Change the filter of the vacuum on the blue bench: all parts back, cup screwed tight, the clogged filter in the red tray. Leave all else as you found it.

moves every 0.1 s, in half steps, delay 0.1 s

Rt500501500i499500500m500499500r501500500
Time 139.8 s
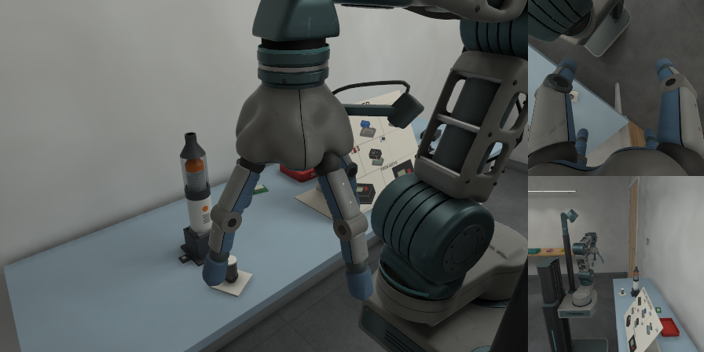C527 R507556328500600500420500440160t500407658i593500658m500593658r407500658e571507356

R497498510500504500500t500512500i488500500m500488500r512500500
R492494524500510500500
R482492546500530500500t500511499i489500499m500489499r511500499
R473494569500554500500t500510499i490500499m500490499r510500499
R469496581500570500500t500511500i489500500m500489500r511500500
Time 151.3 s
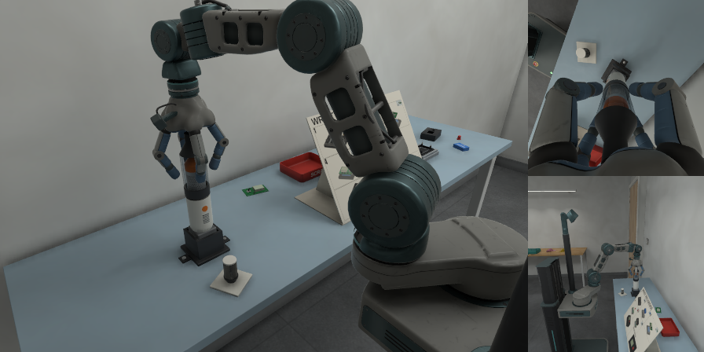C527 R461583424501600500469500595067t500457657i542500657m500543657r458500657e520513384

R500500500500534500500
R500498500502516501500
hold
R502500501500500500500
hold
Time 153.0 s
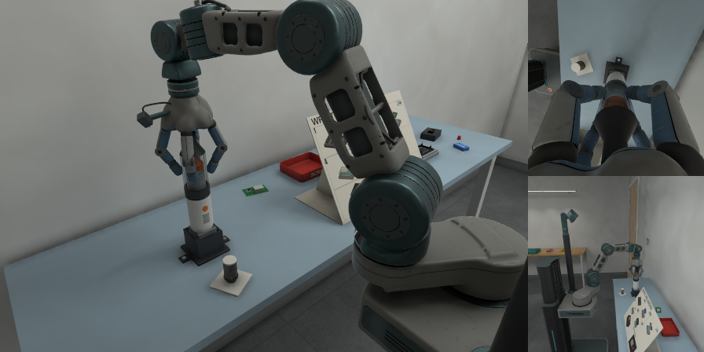C527 R460583424500600500491500600048t500466657i534500657m500534657r466500657e520513384

R500498500500472500500i464500481
R500498500500448500500
R500498500499428502500t500524489
R501498498500412500500
R500498500500402500500
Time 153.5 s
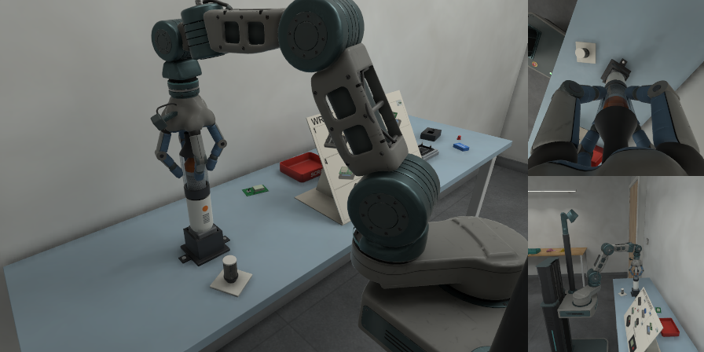C527 R461583424500600500442500581048t500466657i533500657m500533657r466500657e521512385

R500498500500398500500
R500498500500398500500e500500503
R500498500498398499500
R500498500500398500500
R502498501500398500500
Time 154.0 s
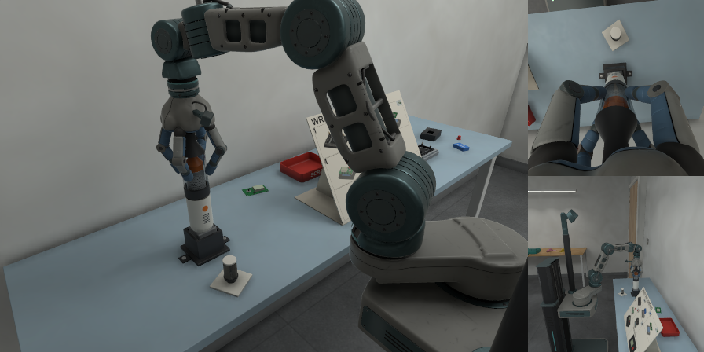C527 R460583424500600500400500500048t500466657i533500657m500533657r466500657e522512387

R501498498500398500500
R500498500500398500500
R500498500500398500500
R500498500500398500500
R500498500500398500500e502498504
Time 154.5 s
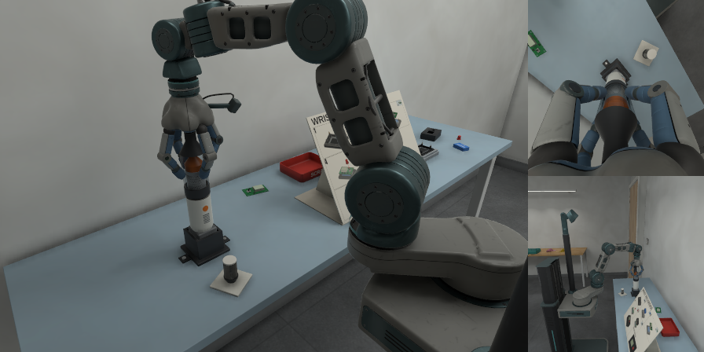C527 R461583424500600500434500425048t500466657i533500657m500533657r466500657e523511389

R500498500500398500500
R500498497500398500500
R500498500500398500500
R500498500500400500500
R500498500502412501500
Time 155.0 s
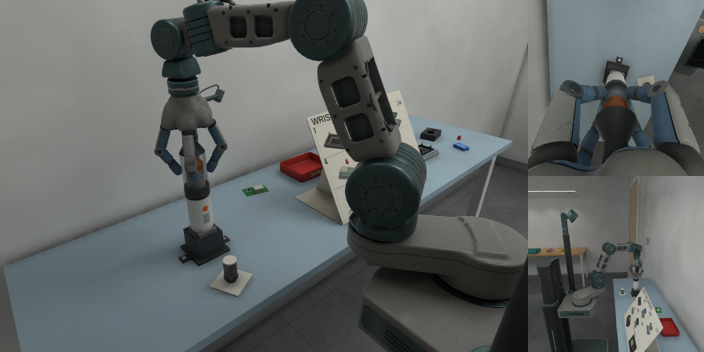C527 R460583424500600500523500403048t500466657i533500657m500533657r466500657e524510392

R500498500502426501500
R500498500500446500500
R500498500500464500500
R502498501499482502500
hold
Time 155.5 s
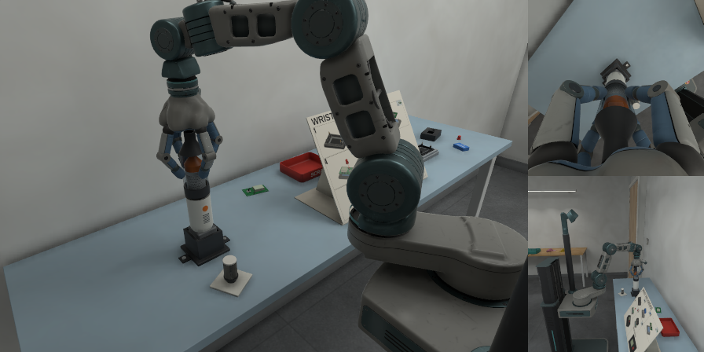C527 R460583424500600500569500428048t500466657i533500657m500533657r466500657e525510394

hold
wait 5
Rt500512495i481500492m500481492r519500492
R500496500500502500500t500500499i501500500m500499500r501500500
R500496500500506500500t500498500i502500500m500502500r498500500
R500498500500514500500t500496500i504500500m500504500r496500500
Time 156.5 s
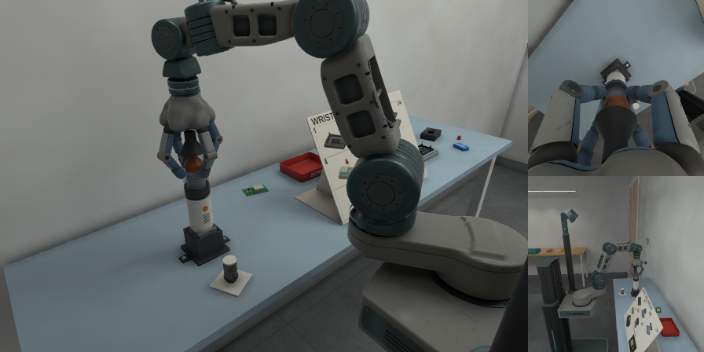C527 R461582424500600500570500428050t500465657i534500657m500534657r466500657e526510394

R500498500500528500500t500494501i506500500m500507500r494500500
R501500498500546500500t500493501i506500500m500507500r494500500e495500486
R500500500500574500500t500496500m500505500
R500500500500596500500t500499500m500502500
R502500501501604498500
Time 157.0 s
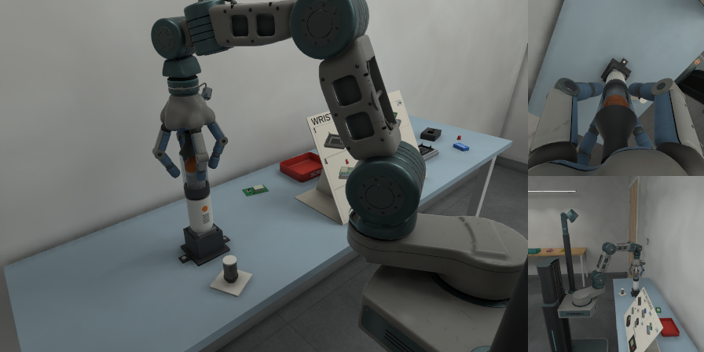C527 R460582424500600500539500408065t500457657i542500657m500542657r459500657e525510392

R500500500501606498500
R500500497500606500500
R500500500500608500500
R502500501500608500500
R500500500500606500500e492506484
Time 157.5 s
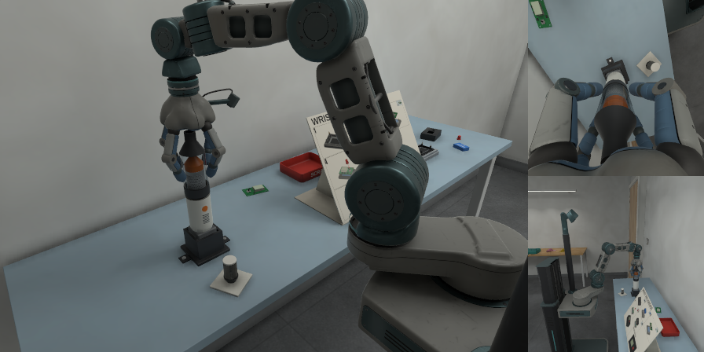C527 R461582424500600500437500423065t500458657i542500657m500542657r458500657e523510389

R500500500500606500500
R500500500500606500500
R500498503500608500500
R502498501500608500500
R501500498500606500500
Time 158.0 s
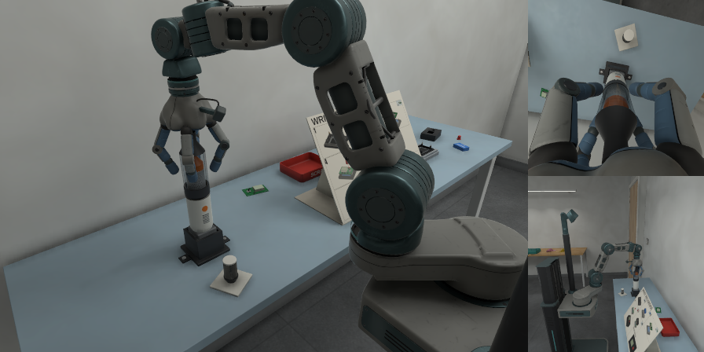C527 R461582424500600500401500511065t500458657i542500657m500542657r458500657e522512386

R500500500500606500500
R500500500500606500500
R500500500500608500500
R500500500500608500500
R500500500500606500500e493508490
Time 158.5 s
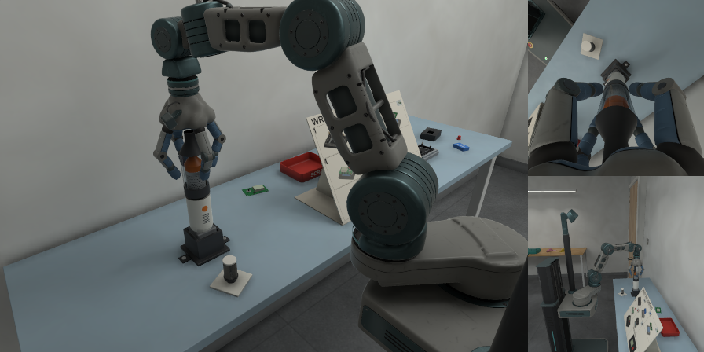C527 R461582424500600500456500590065t500458657i542500657m500542657r458500657e521513385

R500500500500606500500
R500500500500604500500
R502500501500592500500
R502500501500576500500
R500498500500554500500
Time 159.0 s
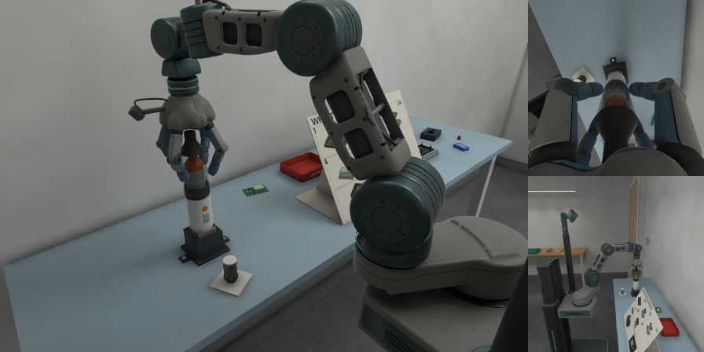C527 R461582424500600500538500593065t500458657i542500657m500542657r458500657e520514383

R500500500500534500500
R500500500500516500500
hold
hold
R500500500500500500500
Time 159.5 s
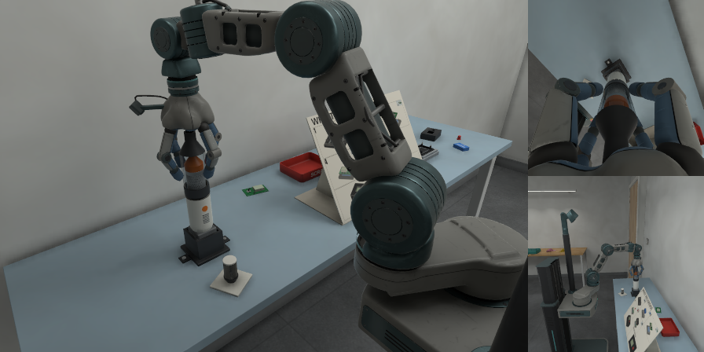C527 R461582424500600500563500578065t500458657i542500657m500542657r458500657e520514383

hold
Rt500505500i495500500m500495500r504500500
hold
Rt500505500i495500500m500495500r504500500
Rt500505500i495500500m500495500r504500500
Rt500505500i495500500m500495500r504500500
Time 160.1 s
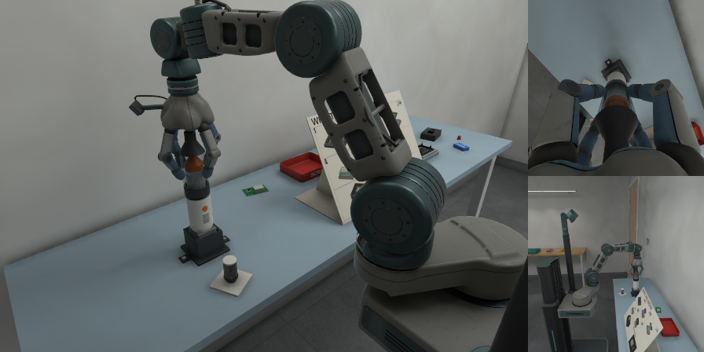C527 R460582424500600500563500578054t500464657i537500657m500537657r462500657e519514383

Rt500505500i495500500m500495500r504500500
Rt500499500i501500500m500501500r504500500
Ri501500500m500501500r504500501
Rt500510497i485500495m500485495r512500496
Rt500520492i471500487m500470487r526500488
R500500500500498500500t500526488i461500480m500461480r536500480
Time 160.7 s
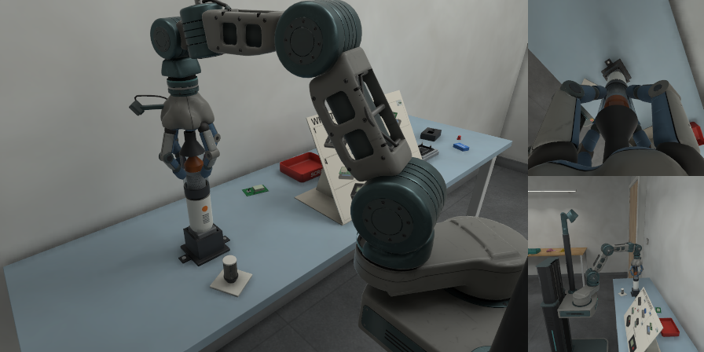C527 R461582424500600500563500578049t500467657i535500658m500535658r466500658e519514383

R502500501500486500500
R502498501500472500500
R500498500500450500500
R499498502500428500500
R500498500499412502500e502500501
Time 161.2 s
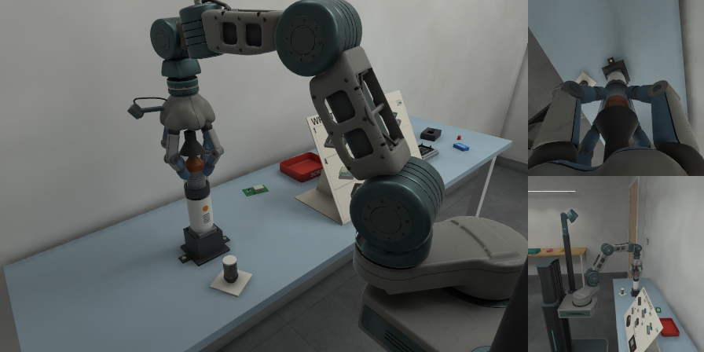C527 R461582424501600500539500592047t500468657i534500657m500534657r467500657e520514383

R500498500499402502500
R500498500500398500500
R500498500500396500500
R500498500500396500500
R500498500500396500500
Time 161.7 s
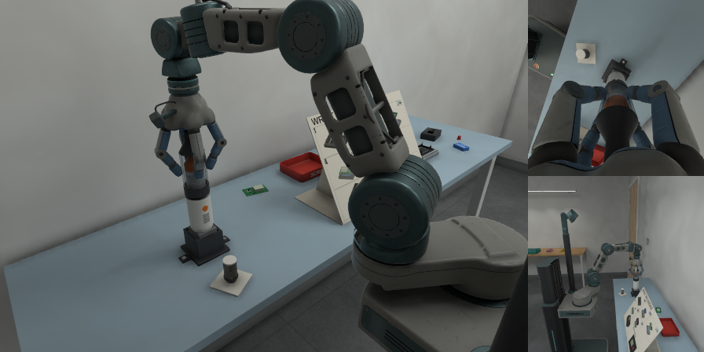C527 R461582424500600500442500581047t500468657i534500657m500534657r467500657e521513384

R500498500500396500500
R500498500498396499500
R500498500498398499500
R500498500500398500500
R500498500500396500500e504498505
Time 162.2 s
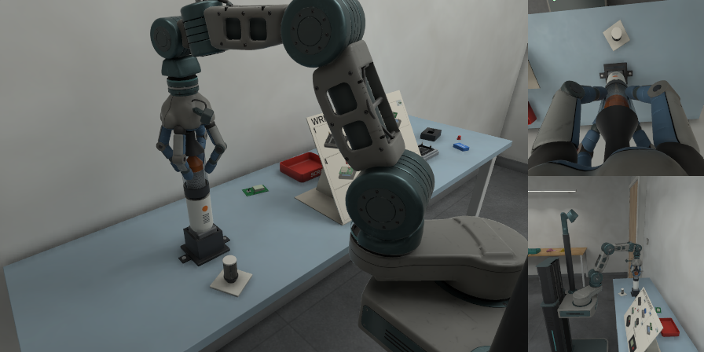C527 R460582424500600500400500509047t500468657i534500657m500534657r468500657e522511386

R500498500500396500500
R500498500500396500500
R500498500498396499500
R500498500498398499500
R500498500500400500500e504498505
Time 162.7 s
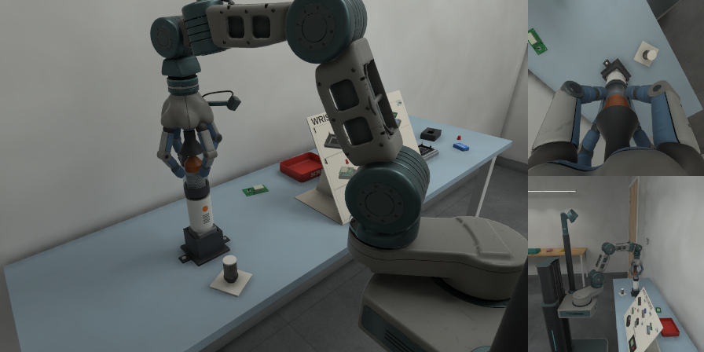C527 R460582424500600500436500423047t500468657i534500657m500534657r468500657e523511389

R501498498500410500500
R500498497500426500500
R500500500500446500500
R502498501500464500500
R500494500500482500500
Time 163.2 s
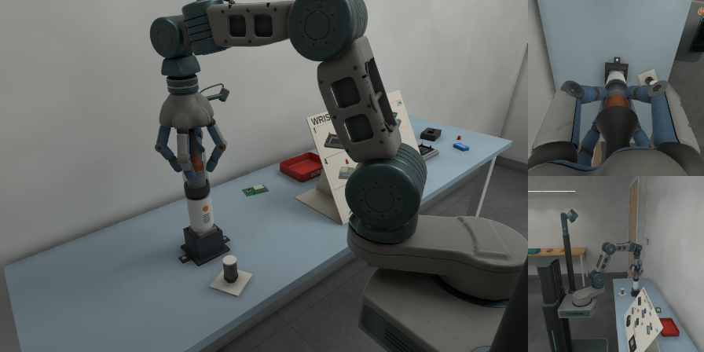C527 R460582424500600500499500400047t500468657i534500657m500534657r468500657e524510391

R500492500
R500490500
R500488500
R500490500
hold
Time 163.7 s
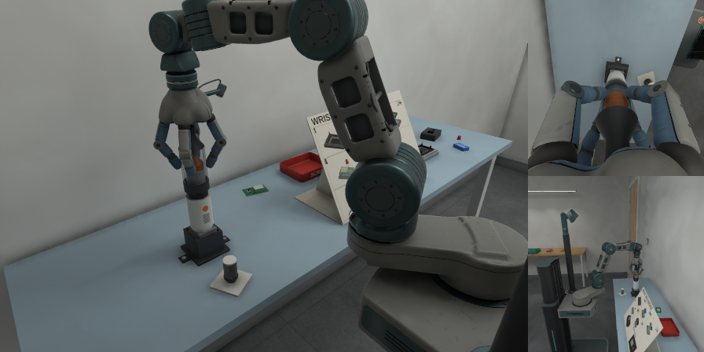C527 R460579424500600500504500400047t500468657i534500657m500534657r468500657e524510391

hold
hold
Ri463501480m499462480r534501482
hold
R502502501
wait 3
R500482500i463501480m499462480r534501482
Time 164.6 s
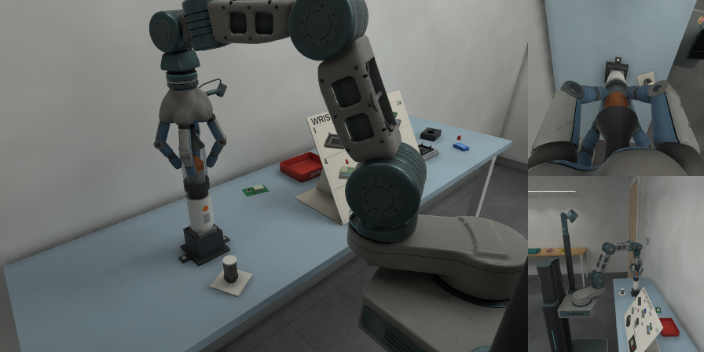C527 R460579424500600500504500400047t500468657i534500657m500534657r467500657e524510391

R500460500i463501480m499462480r534501482
R501432498500498500500i463501480m499462480r534501482
R500414500i463501480m499462480r534501482
R500410500500496500500i463501480m499462480r534501482
R502420501500494500500i463501480m499462480r534501482
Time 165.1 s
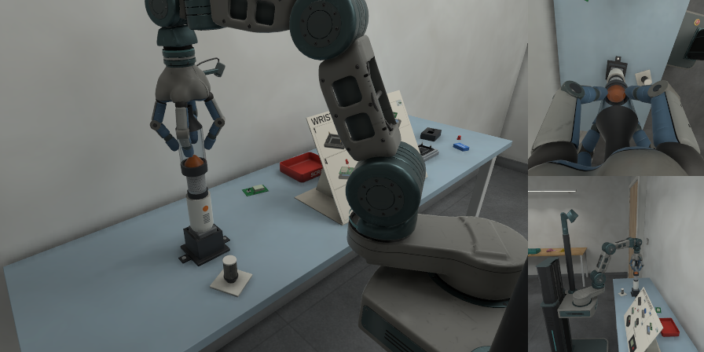C527 R460564424500600500505500400047t500468657i534500657m500534657r467500657e524510393

R506446505i463501480m499462479r534501482
R515474513498500499500i463501480m498462479r534501482
R535496530498506499500i463501480m498462479r534501482
R556510545500514500500i463501480m498462480r534501482
R569528555500518500500i463501480m498462480r534501482e546482498
